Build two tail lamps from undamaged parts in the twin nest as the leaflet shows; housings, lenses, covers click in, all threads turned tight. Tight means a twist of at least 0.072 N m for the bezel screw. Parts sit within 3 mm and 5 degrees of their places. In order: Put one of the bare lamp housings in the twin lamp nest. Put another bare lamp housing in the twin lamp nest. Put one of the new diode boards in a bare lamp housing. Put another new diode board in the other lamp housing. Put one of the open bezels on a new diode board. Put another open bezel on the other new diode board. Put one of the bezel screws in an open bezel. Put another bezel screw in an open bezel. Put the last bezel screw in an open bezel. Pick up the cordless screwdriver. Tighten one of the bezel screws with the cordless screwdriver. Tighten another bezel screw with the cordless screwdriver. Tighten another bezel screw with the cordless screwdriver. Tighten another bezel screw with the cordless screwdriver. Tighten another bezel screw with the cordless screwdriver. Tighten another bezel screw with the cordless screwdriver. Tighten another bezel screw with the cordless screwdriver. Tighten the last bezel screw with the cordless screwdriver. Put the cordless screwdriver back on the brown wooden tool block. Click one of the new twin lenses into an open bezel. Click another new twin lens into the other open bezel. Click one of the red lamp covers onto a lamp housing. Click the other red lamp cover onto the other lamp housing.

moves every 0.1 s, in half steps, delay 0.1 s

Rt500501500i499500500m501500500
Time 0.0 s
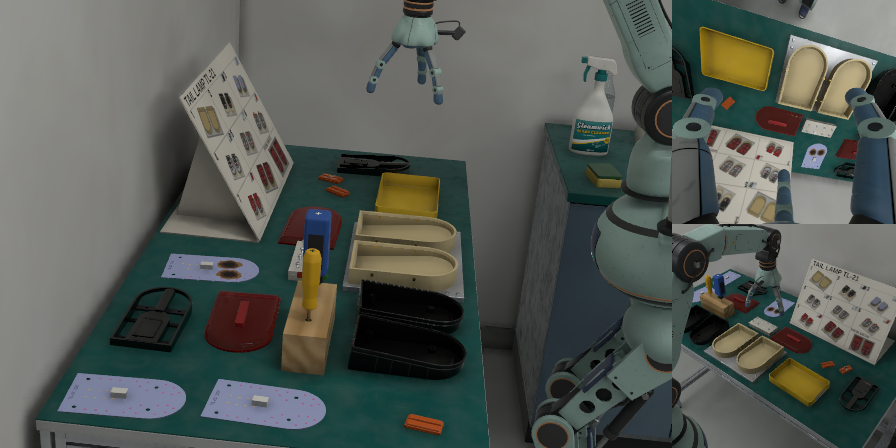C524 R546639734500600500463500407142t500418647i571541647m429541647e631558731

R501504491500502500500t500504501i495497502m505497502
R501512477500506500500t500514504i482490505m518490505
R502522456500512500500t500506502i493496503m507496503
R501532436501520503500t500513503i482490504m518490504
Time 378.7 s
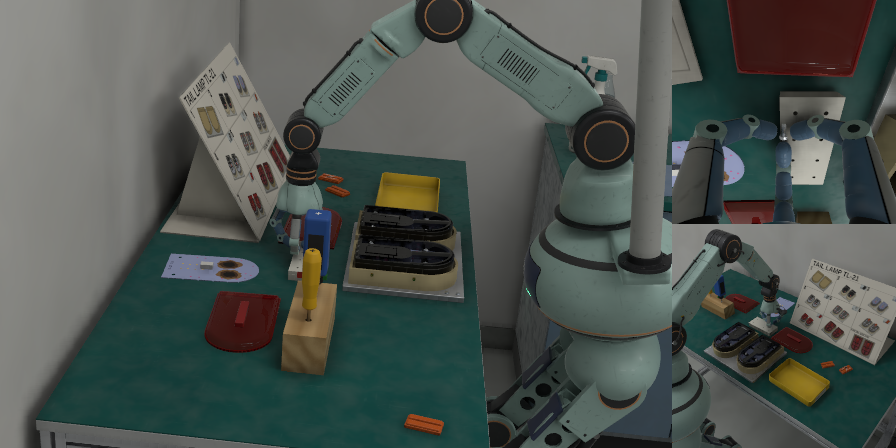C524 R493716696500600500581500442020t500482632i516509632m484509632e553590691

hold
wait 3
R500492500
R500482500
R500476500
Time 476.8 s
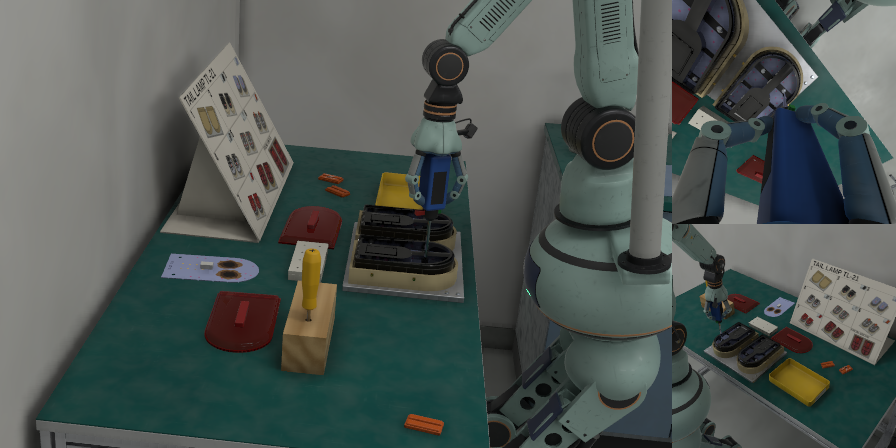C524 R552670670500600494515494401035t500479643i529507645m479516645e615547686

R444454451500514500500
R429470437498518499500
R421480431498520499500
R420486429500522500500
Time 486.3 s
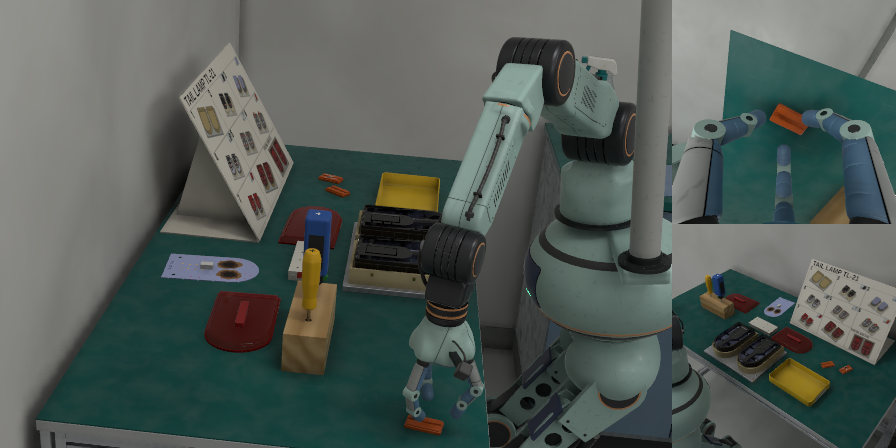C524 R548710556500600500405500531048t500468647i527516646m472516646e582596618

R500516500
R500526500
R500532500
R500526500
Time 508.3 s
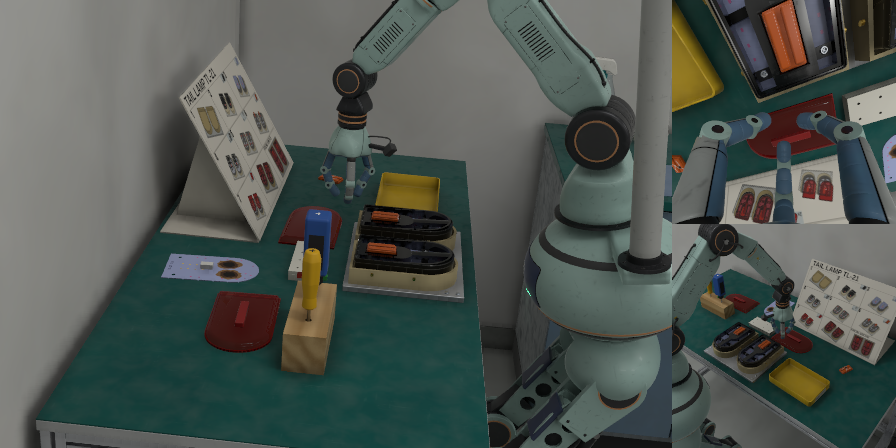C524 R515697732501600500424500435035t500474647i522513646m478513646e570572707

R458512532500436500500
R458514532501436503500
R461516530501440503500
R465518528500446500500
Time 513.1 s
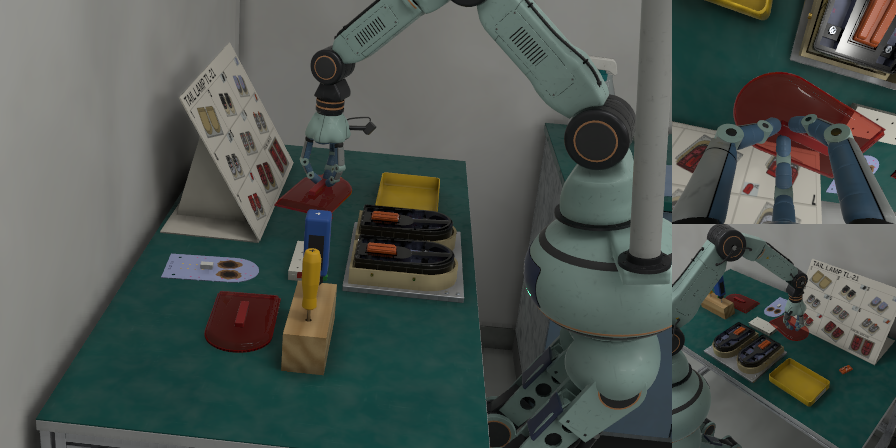C524 R507691737499600500453500412013t500487646i513507646m487507646e570573708

R556488465498564499500
R570488462498564499500
R586490460498566499500i480490487m520490487
R596490463500564500500
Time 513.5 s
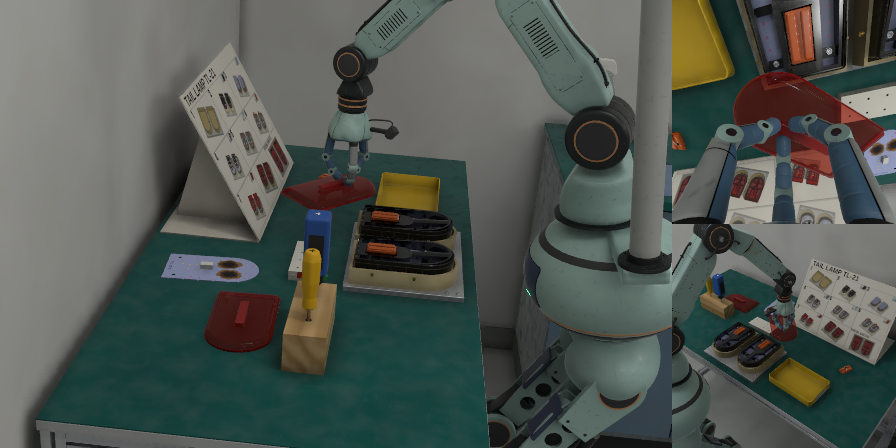C524 R521688730500600500417500444013t500487646i513507646m487507646e580564703

R601490463500558500500
R602494464498556499500
R604500465498554499500
R595512469498548499500
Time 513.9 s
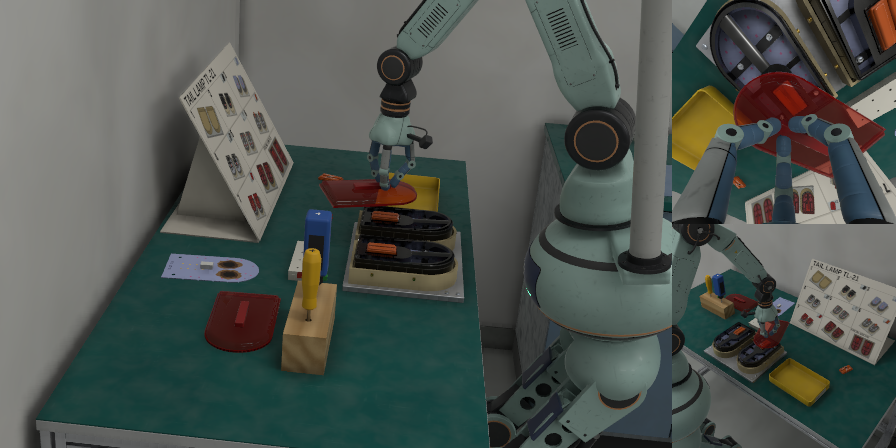C524 R543687722499600500401499486012t500487645i513507646m487507645e594555697

R573526476498538499500
R548532486498526499500
R520528494
R504518498
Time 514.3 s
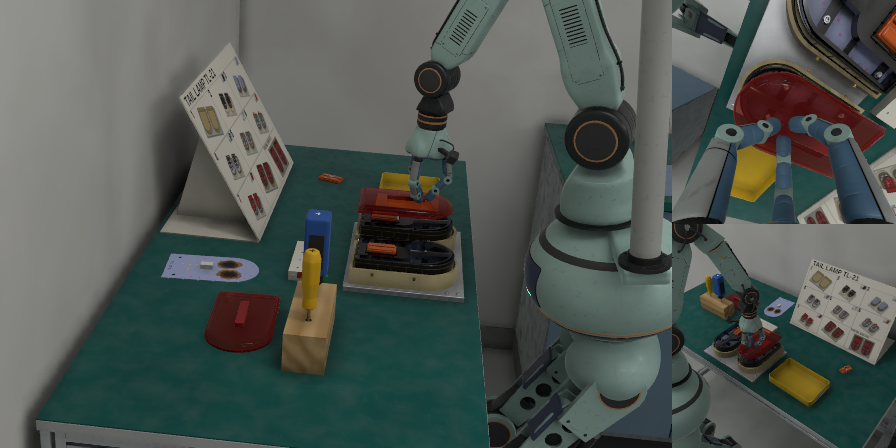C524 R557692717499600500401499511012t500487645i513507646m487507645e596554697

R501510498m521491487
hold
hold
hold
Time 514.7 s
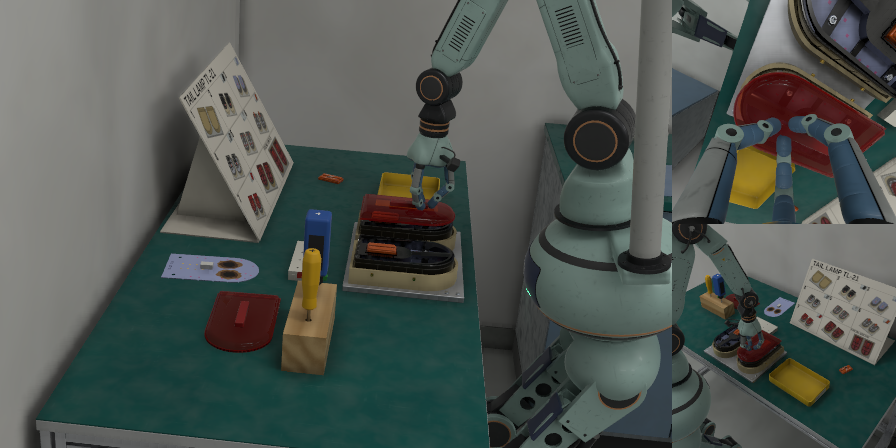C524 R558694717499600500401499510012t500487645i513507646m487507645e594555697

hold
R500506500i479491487
R500512500500502500500
R500516500
R500518500
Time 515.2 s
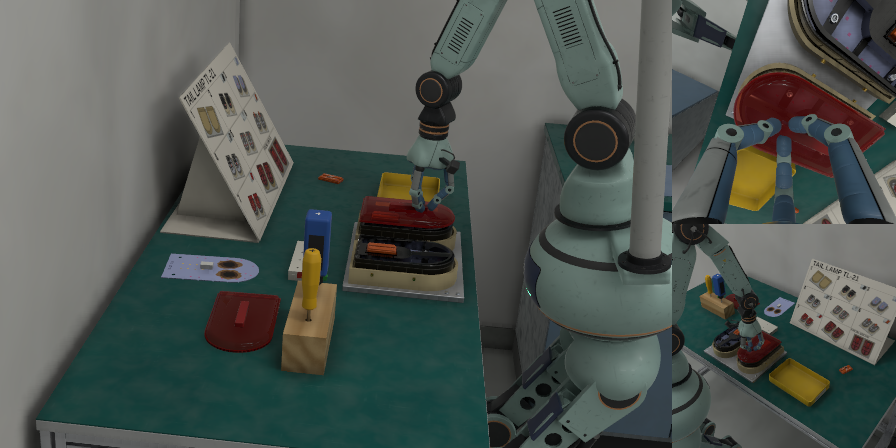C524 R558697717499600500401499511012t500487645i513507646m487507646e592556698

R500514500
R502510501
hold
R500506500
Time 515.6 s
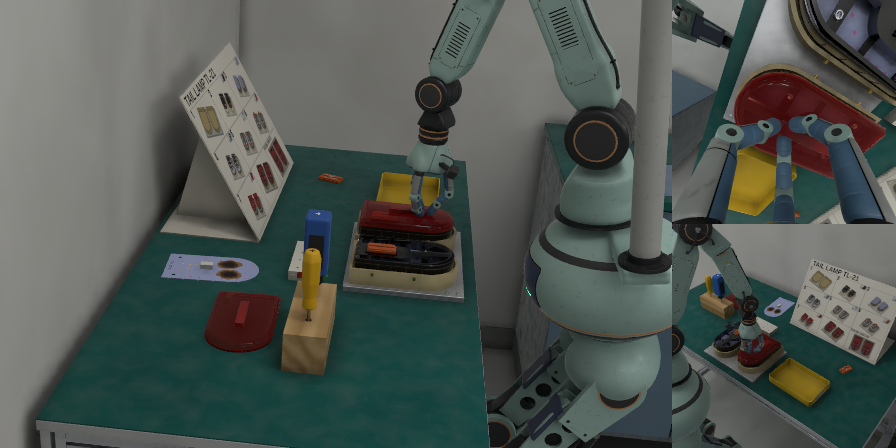C524 R558698717499600500401499511012t500488645i513508646m487507645e591557699

hold
hold
hold
R500498500
R500492500
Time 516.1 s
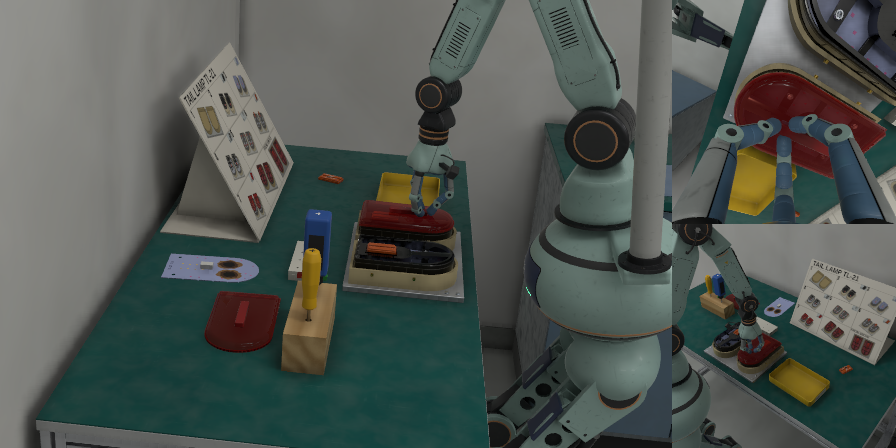C524 R558698717499600500401499511012t500488645i513508645m487507645e591556699

R500490500
R500490500
R500492500
hold
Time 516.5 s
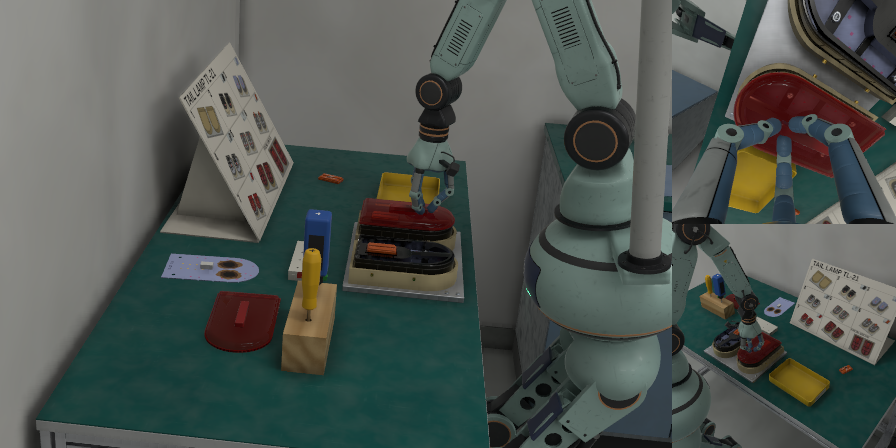C524 R558696717499600500401499511012t500488645i513508646m487507645e593556698

hold
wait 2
R500506500
R500512500
R500512500
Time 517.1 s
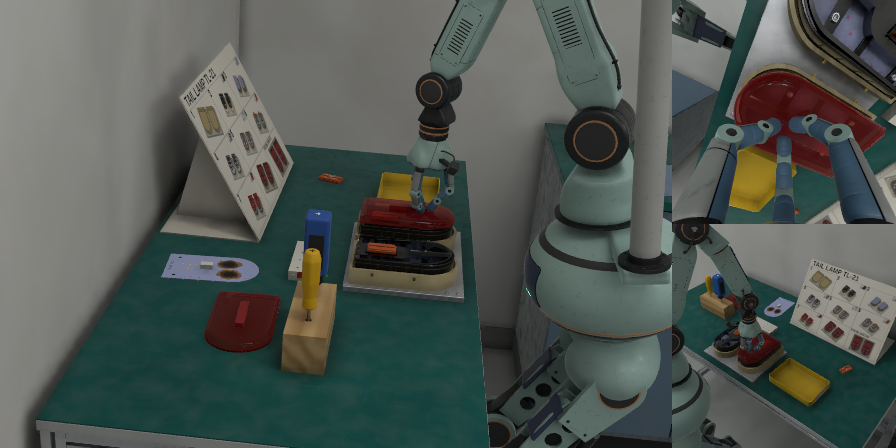C524 R558697717499600500401499511012t500488645i513508646m487507645e592556699

R500510500t500513493i478492488m522491487
R500506500
R500506500
hold
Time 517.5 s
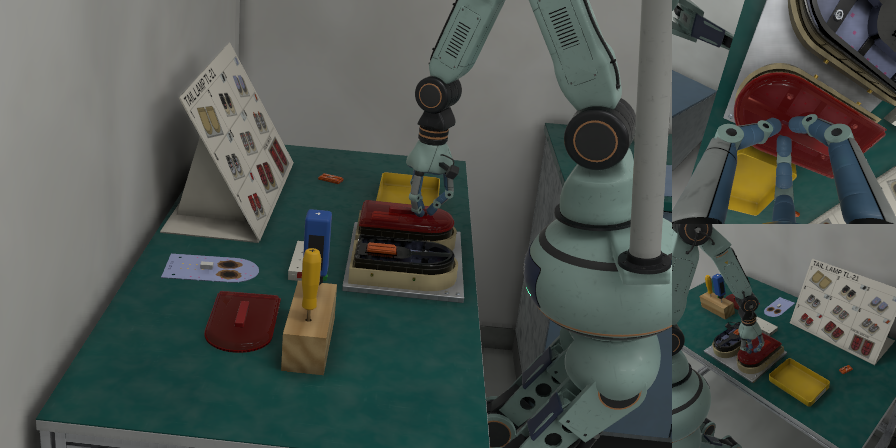C524 R558698717499600500401499511012t500488645i513508646m487507645e591557699

hold
hold
R500498500
R500494500
R500490500
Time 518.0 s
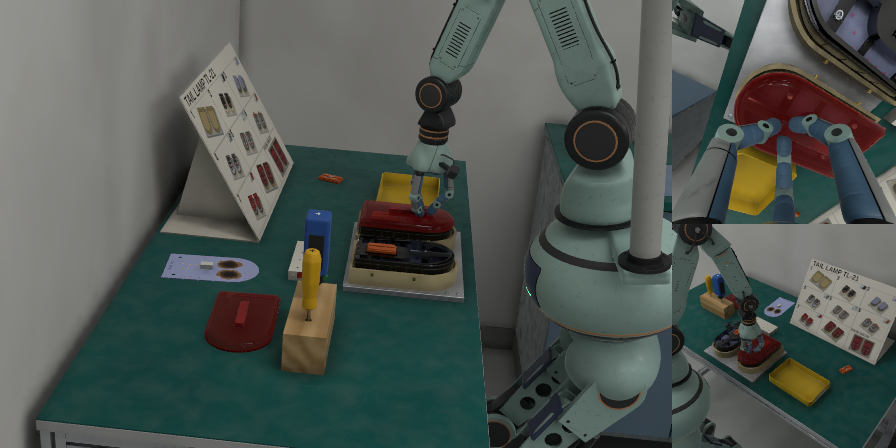C524 R558698717499600500401499511013t500488645i513508646m487508646e591556699

R500488500
hold
hold
R499498502
